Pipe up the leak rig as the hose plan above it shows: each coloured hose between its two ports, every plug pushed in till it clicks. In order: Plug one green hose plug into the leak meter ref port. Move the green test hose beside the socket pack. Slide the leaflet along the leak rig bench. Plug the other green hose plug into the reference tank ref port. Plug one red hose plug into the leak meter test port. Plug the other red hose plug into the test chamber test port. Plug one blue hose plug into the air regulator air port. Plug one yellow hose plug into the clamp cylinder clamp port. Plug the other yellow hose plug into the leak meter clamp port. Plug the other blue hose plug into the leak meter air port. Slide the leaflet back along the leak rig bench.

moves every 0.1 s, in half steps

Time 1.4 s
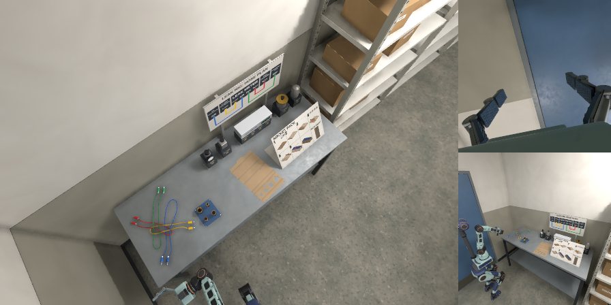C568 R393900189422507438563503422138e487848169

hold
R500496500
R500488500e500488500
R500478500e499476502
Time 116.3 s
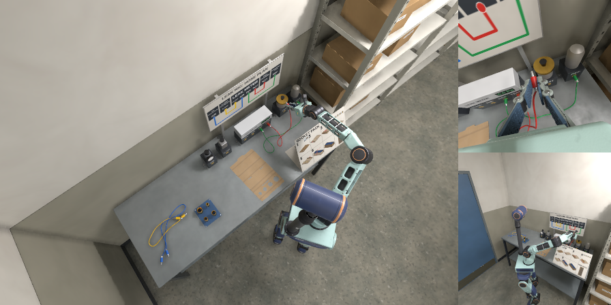C568 R581904493460569560584502554015e653840376

R506522502494504493500
R513546505486508486500
R518574509479510481500
R523596513476510480500
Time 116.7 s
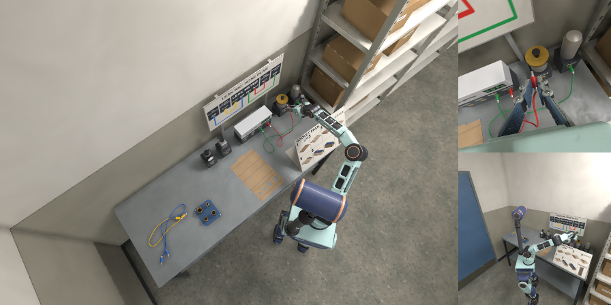C568 R584913494469577555587500550015e647841380

R522608515477502482500
R521608512484496487500e487570544
R518600509491488495500e507574533
R513586509497484501500
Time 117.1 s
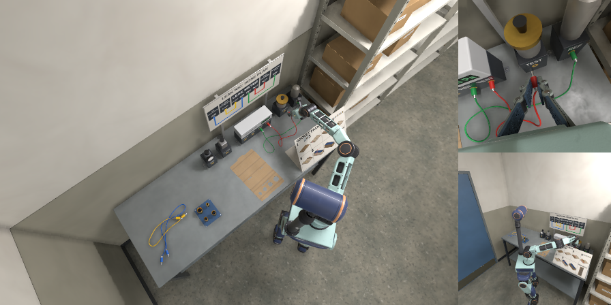C568 R588936497475587543585498553015e643855390

R507572509499486504500
R501562509501492503500
R497546507
R494530504
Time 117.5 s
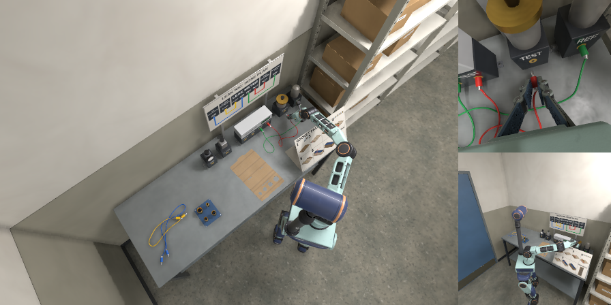C568 R589951499470586541581500558015e645866393

R497514501500500500500
hold
hold
hold
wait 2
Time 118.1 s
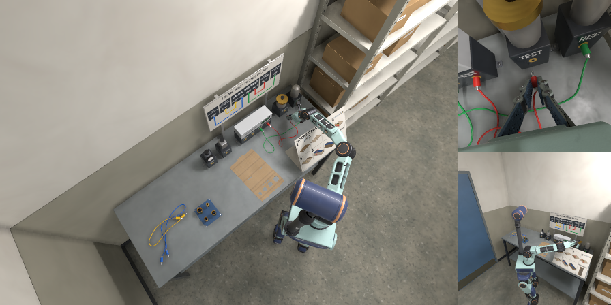C568 R588952499470586541581500558015e644867394

hold
R499500502
R499500508
R500500511
R502500511
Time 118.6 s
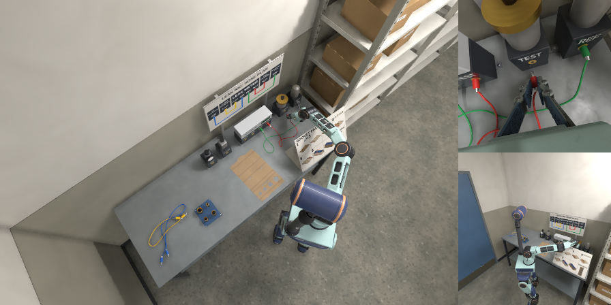C568 R588952501470586541581500558015e643868394

R502498511
R500500511
R498500512
R496500511
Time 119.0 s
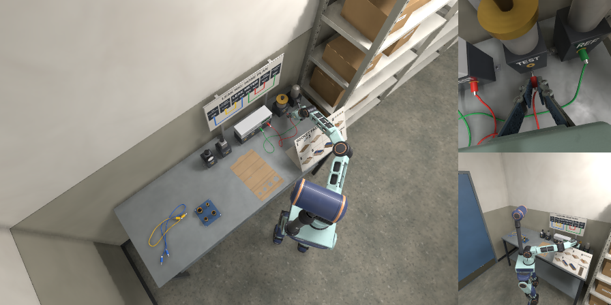C568 R588952503470586541581500558015e641870395

R496500511
R495500509
R495500509
R493500508
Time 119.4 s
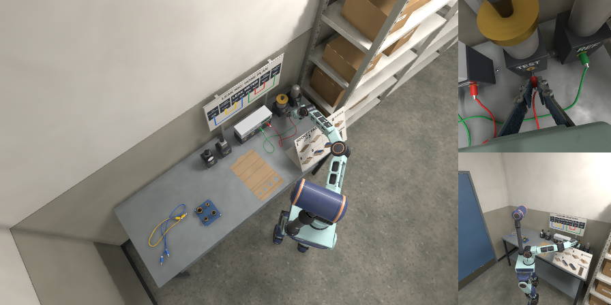C568 R587952505470586541581500558015e639871397

R492500510
R492500510
R493500508
R495498509
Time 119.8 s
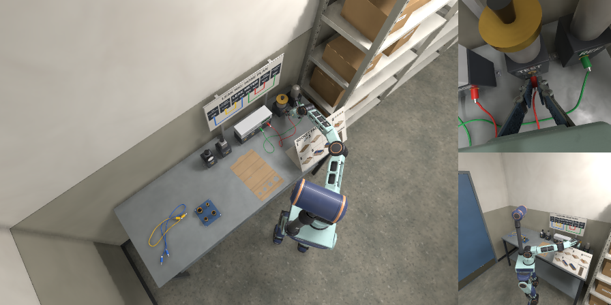C568 R586952507470586541581500558015e637873398

R494500510
R493500512
R491502513
R491502513
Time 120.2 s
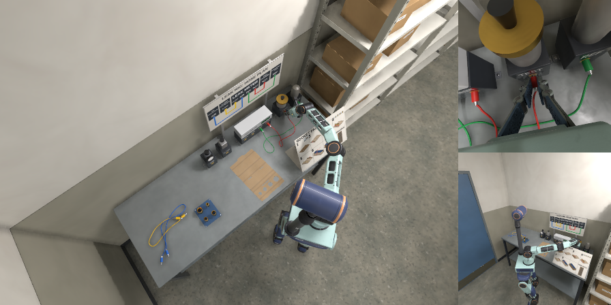C568 R585952508470587540581500559015e634875399

R491502513
R489502517
R488502521
R486500518
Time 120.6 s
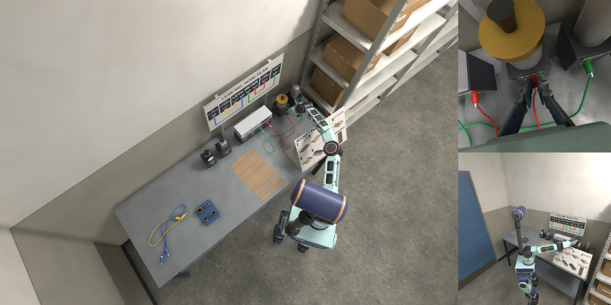C568 R584952510471587539581501559015e631876400

R499502502502500501500
hold
hold
hold
hold
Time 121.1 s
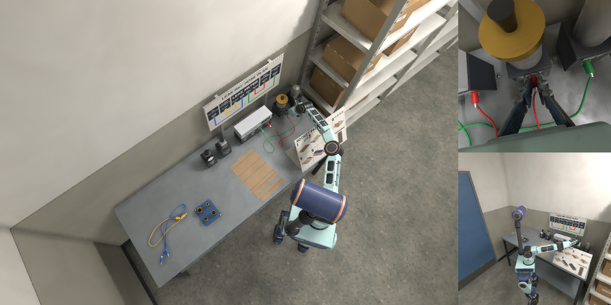C568 R584952509470587540581501559015e632876399

hold
R500500500502500501500
R501500496
hold
hold
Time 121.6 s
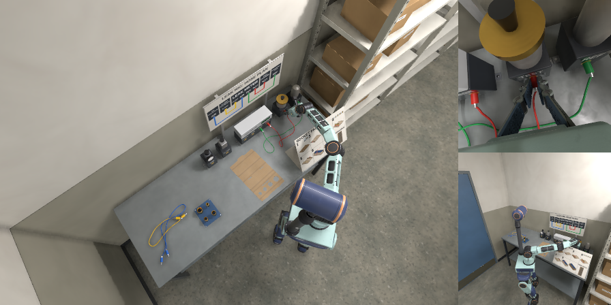C568 R584952509470586541581500559015e633875399

R501500496500500500514
hold
hold
hold
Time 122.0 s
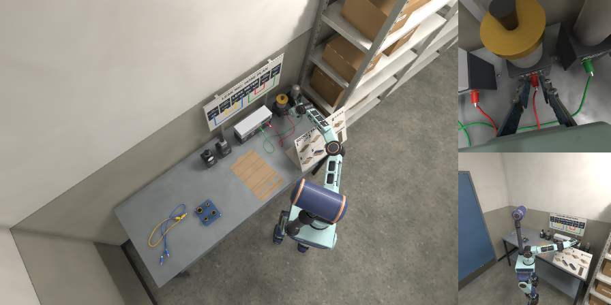C568 R584952509470586541581500559029e633874399

R503496499
R502474494
R503454486500496500500
R497452469500486500500
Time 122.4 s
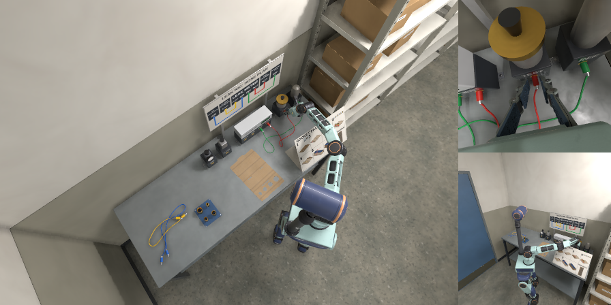C568 R585947508470586541580500560029e635871398

R491464451500476500500
R483482433500464500500
R476496418502454501500
R467504412502448501500e553508480
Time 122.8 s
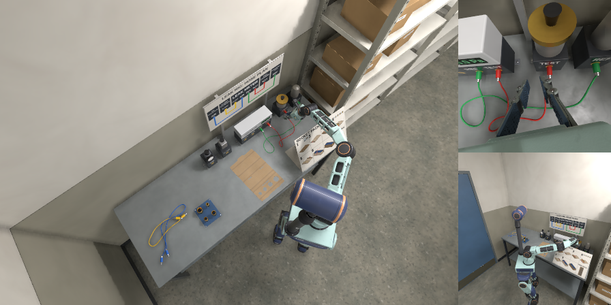C568 R581942494461586533563499578029e646865393

R463506413504446501500e547518484
R453508416506446502500e537522487
R449504420507448505500
R440500421509446505500
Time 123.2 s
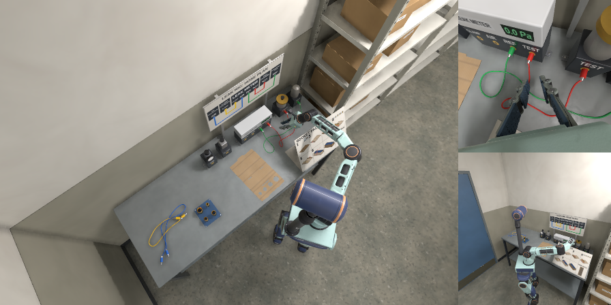C568 R572943475449584519528495596029e654868389

R434494427512448507500
R427490433516450508500
R424488441518452509500e500528506
R419484443520454510500e491528512
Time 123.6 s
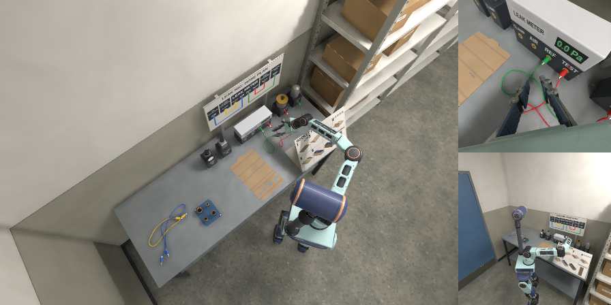C568 R559942462441580509495485599029e656873389

R412480440522454509500e487524512
R408478439524456509500
R407478436526456510500
R405480429528456511500
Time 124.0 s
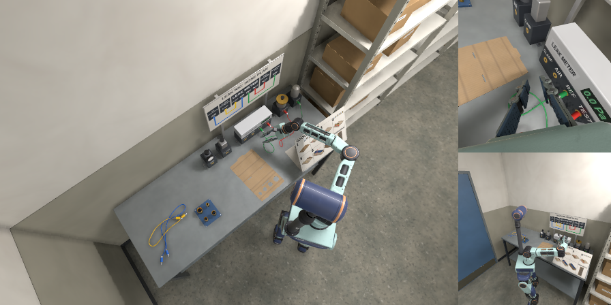C568 R537937447434575501461464585029e652876392

R408480422526458510500e475516514
R419486415524462509500e480518512
R429490411522466511500
R447496420515472510500
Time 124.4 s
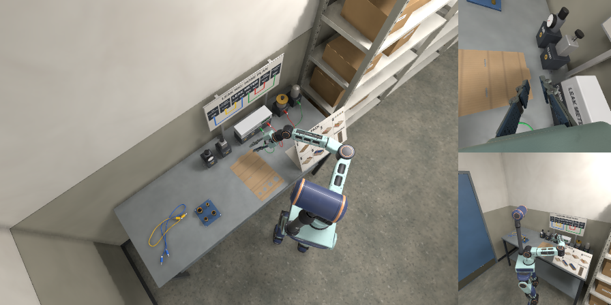C568 R518934429429570494442447562029e647879395

R464500432510478508500
R476502450506486507500
R487502467502492505500
R495502485501496503500
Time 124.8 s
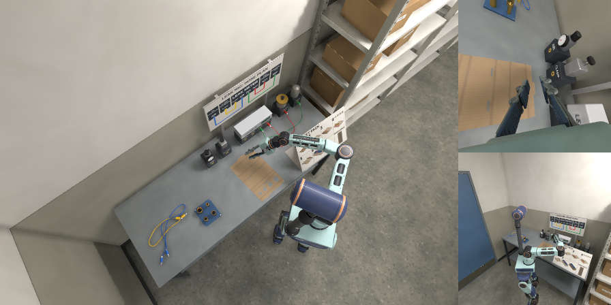C568 R512934418427567490438441551029e646880395

hold
R500500500
hold
hold
B497502500
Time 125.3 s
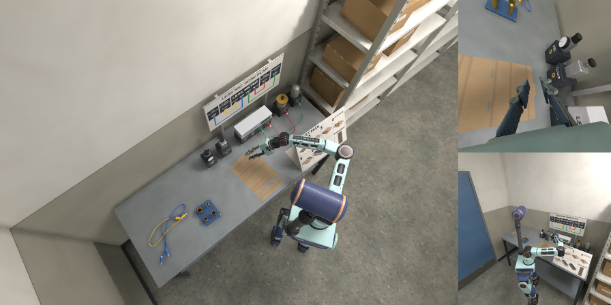C568 R512934417427567490438440551029e646880395

B493505500
B488508500
B483512500
B478516500
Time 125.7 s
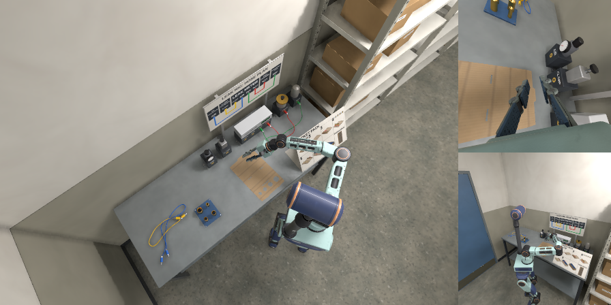C568 R507934413427567490438440551029e642880392

B473519501
B469521501
B465524500
B462527500
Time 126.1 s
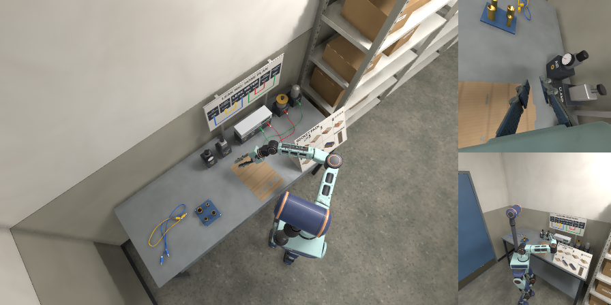C568 R493934402427567489438440551029e629880382

B458530501
B455532501
B452533500
B450535500
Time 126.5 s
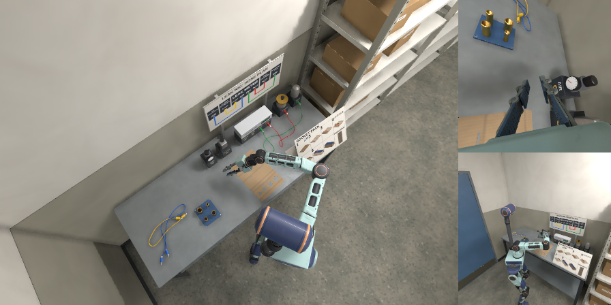C568 R473934387427567489438440551029e609880367

B449536501
B447538501
B446538501
B444539501
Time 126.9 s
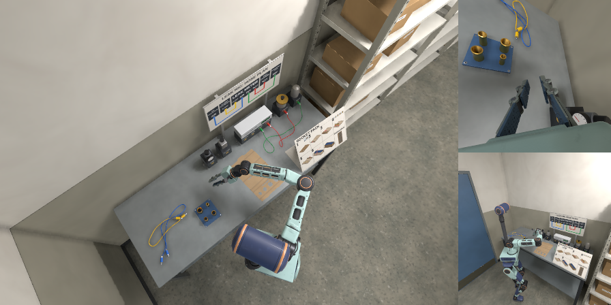C568 R452934372427567489438440551029e587880350

B445538501
B445538501
B447538501
B447538500
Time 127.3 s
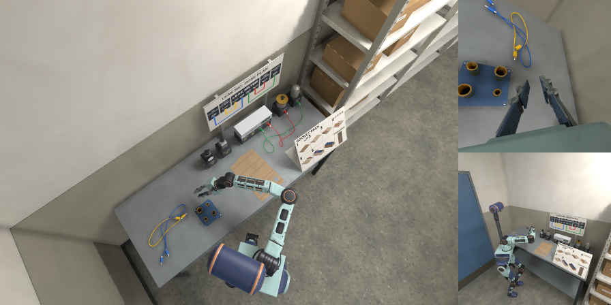C568 R429934354427567489438440550029e563880333

B449536500
B451534501
B454532501
B457530501
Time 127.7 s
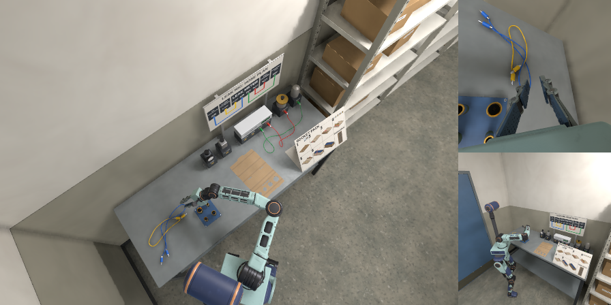C568 R405934335427567489437440550029e542880317

B461528500
B464525500
B468522500
B472519501
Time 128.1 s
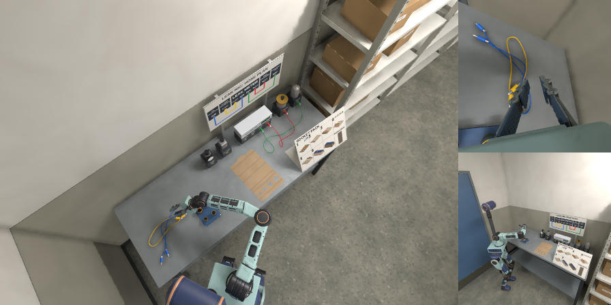C568 R390934324427567489437440550029e526880305

B477516501
B482513500
B486510500
B491506500
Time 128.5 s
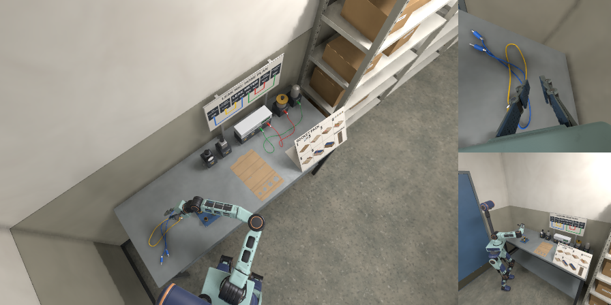C568 R383934318427567489437440550029e518880298

hold
hold
hold
hold
hold
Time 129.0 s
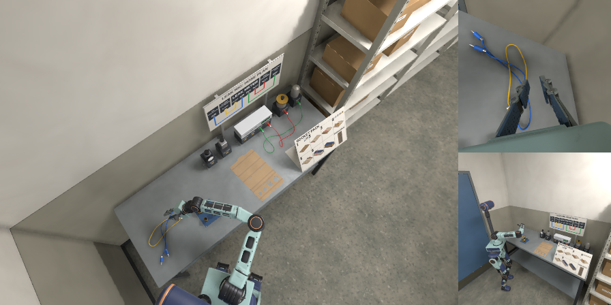C568 R383934318427567489437440550029e517880298

R493504474505494498500
R483510444511486494500
R476518413518476488500
R475522398522468483500e447448510
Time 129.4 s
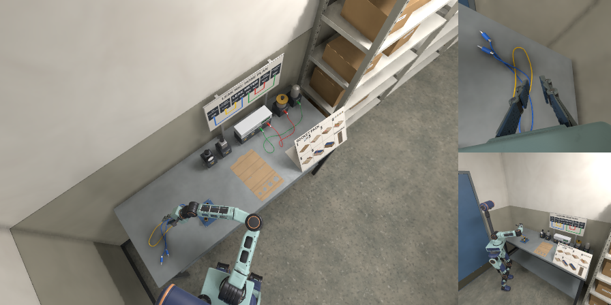C568 R381935310430570487432440542029e513875299

R478524395524462477500e434448511
R484526402523462473500e419450510
R489524412522460470500e410452506
R493522422520460469500
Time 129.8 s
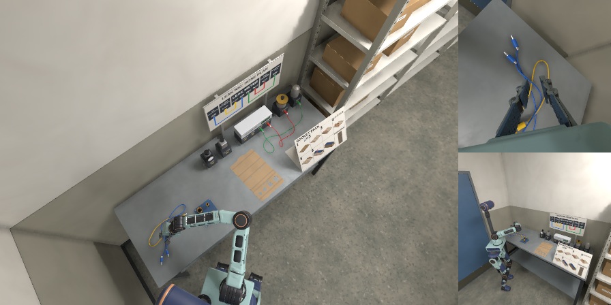C568 R376941286451586484413451505029e496863301

R495518434517462466500
R499518442516464463500
R500516449514464463500
R502512460512468464500
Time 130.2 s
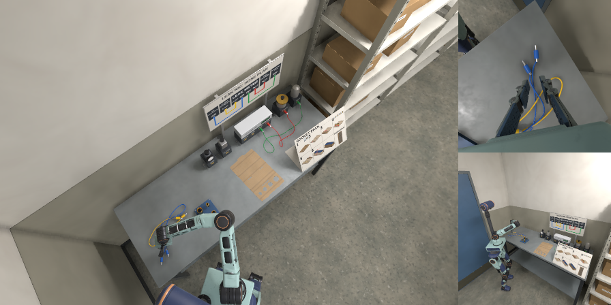C568 R376945273480597485406477475029e473856299

R502508473506474468500
R503506482504480474500
R504504489503486480500
R503500493501490485500
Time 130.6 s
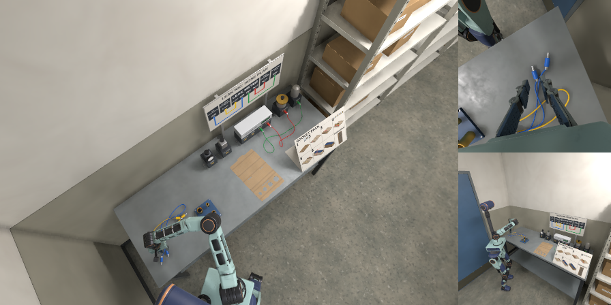C568 R376946268502599488409497460029e458856295

hold
hold
hold
hold
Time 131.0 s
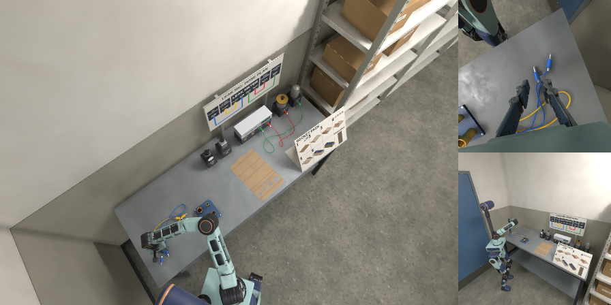C568 R376946268505599488409500458029e456856295

R500500500
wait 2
R504522489e498516506
R508544479500498500500
R509552478500496500500
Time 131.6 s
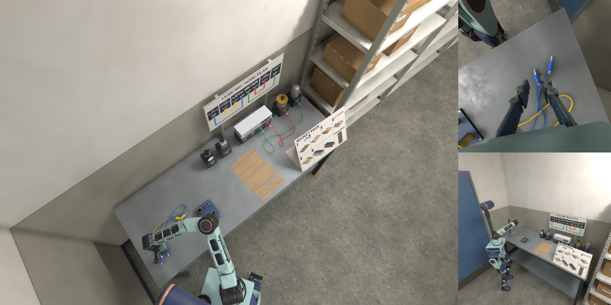C568 R377951266506599488410500457029e456859295

R507550481
R504546489
R501540496
R496528505
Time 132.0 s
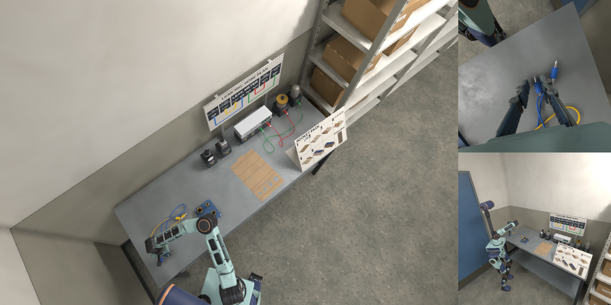C568 R378960263506599488410500456029e453863296

R491514513
R487504516
R487500516
R491500512
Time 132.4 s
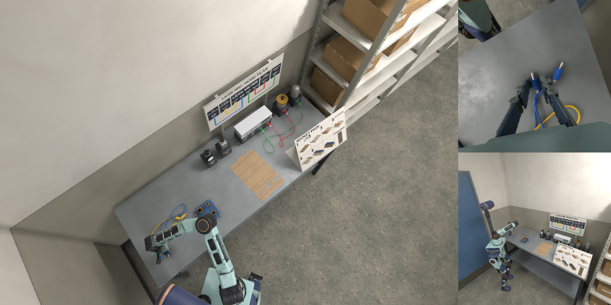C568 R376963266506599488410500456029e452864296

hold
R500500500
R500500500500500500471
hold
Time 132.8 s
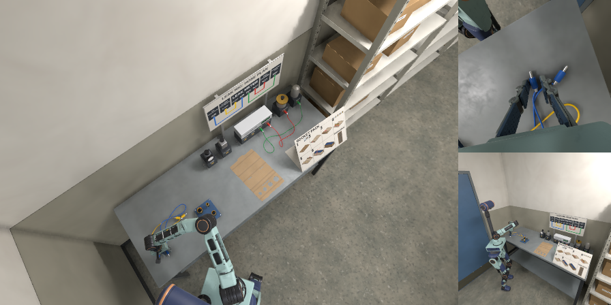C568 R375963266506599488410500456029e452865296

hold
hold
hold
hold
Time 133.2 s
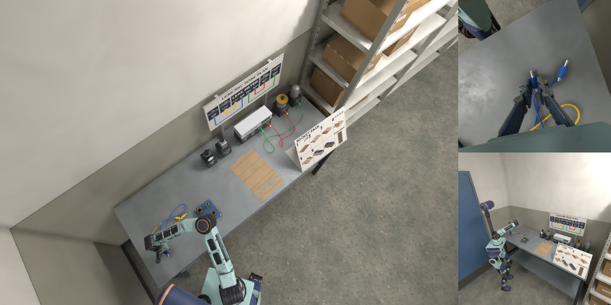C568 R375963266506599488410500456015e452865296

hold
hold
R499474502502500501500e506492500
R497444507504502501500
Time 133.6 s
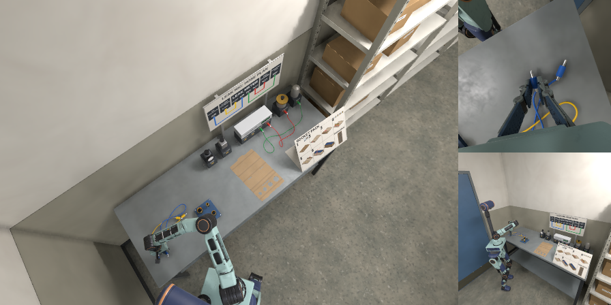C568 R375959267505599489410500457015e452864296

R495420524513512505500
R490410541524522509500
R487410557531530514500e528418472
R486416565532534517500e525426469
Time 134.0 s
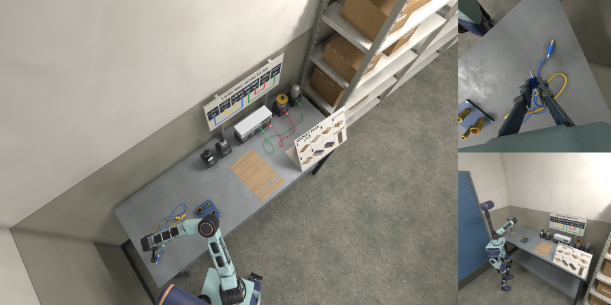C568 R373942275497600504405499470015e457848292

R486422570534534517500e520430465
R489426568534534517500
R490428569533536519500
R493426574531536519500
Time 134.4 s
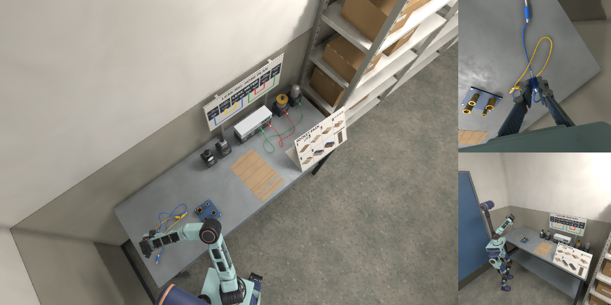C568 R371924292488593534401487498015e462834283

R496424576531536520500e510452463
R499420579530538522500e511458466
R505420581528540522500e509464467
R510418585526540523500e509468467
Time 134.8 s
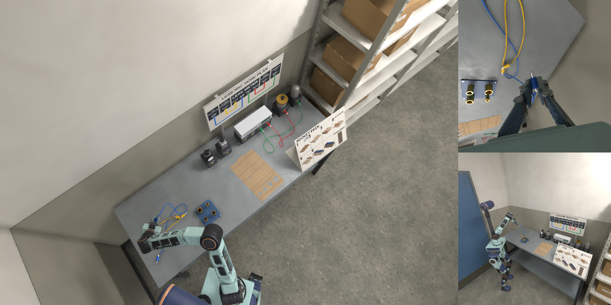C568 R371908308486583554406472520015e464824276

R518418586524540522500e511472472
R525416591523540524500e511478478
R531420591520542525500e511482483
R540428591517542524500e509488487
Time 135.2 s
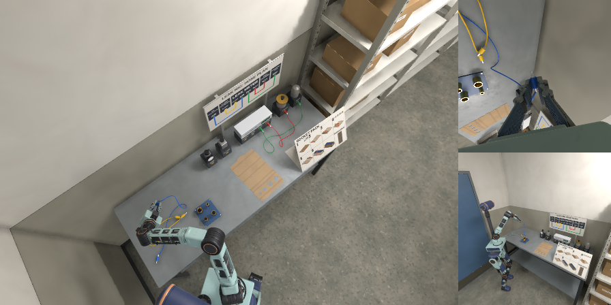C568 R377888329493570571426449543015e467819271

R548436592515542523500e511492494
R556444593514544525500e509496499
R564460589514544525500e509500504
R574476586512544524500e510506508
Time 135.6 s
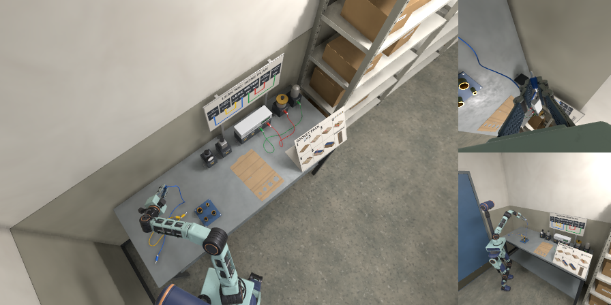C568 R390878349506562578454433558015e469818271

R582494583508546523500e511510515
R586512578506546524500e511516521
R589532575507546522500e511520526
R591546569507544520500e512526530
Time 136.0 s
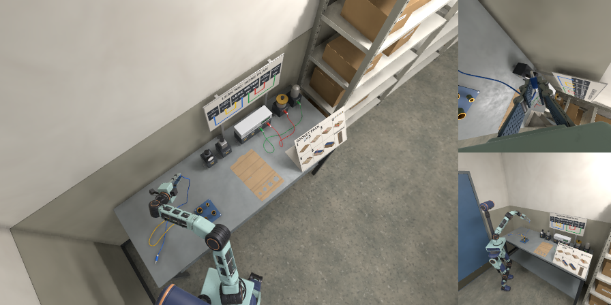C568 R409882366522561576488424564015e472822275

R588560562505542519500e513532533
R584572556504540519500e512538537
R577582551502536518500
R570590546502534516500
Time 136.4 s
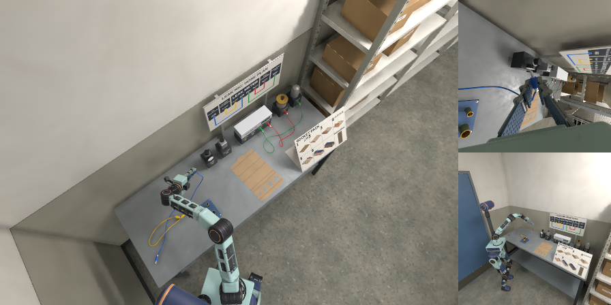C568 R427898378535564569518423562015e474830283

R565596542502532516500
R560600540502530516500e509556542
R557604537501528515500e511562543
R553606535501526515500e509564538
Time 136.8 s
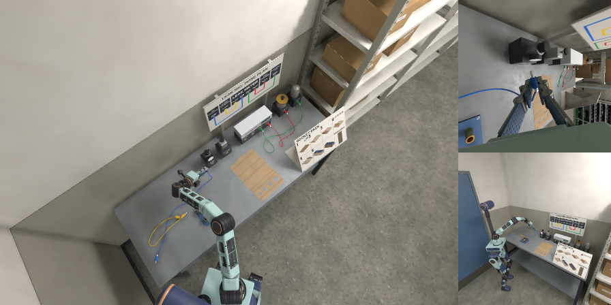C568 R440920387542567561540426554015e475842292

R547604533501524515500e507564533
R545602533501522513500e505566532
R540596530499518513500e504564527
R534586528500514511500e504560523
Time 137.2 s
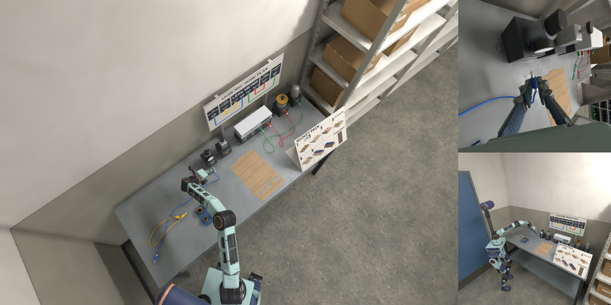C568 R450942394545572553555431547015e476857299

R529570524500510506500
R524558522500508504500
R516542519500504504500
R511526515501502503500
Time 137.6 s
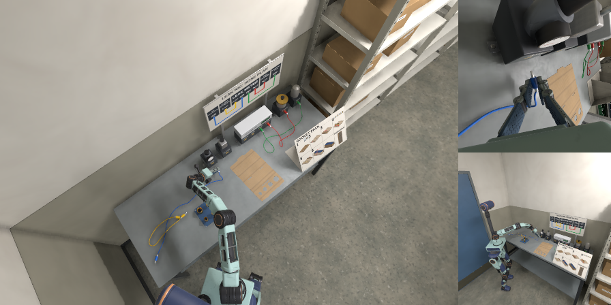C568 R454954399545573551560433544015e476867302

R508512507
hold
hold
hold
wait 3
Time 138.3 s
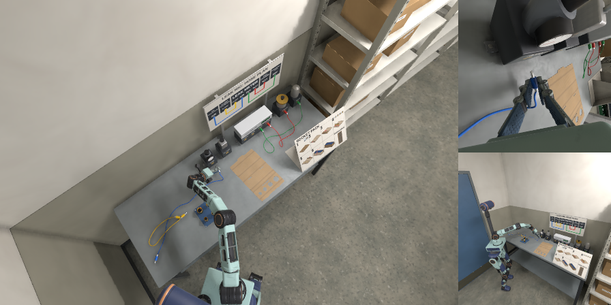C568 R455955399545573551560433543015e476868302

R497500503
R495498507
R495498509502498501500
R495496509
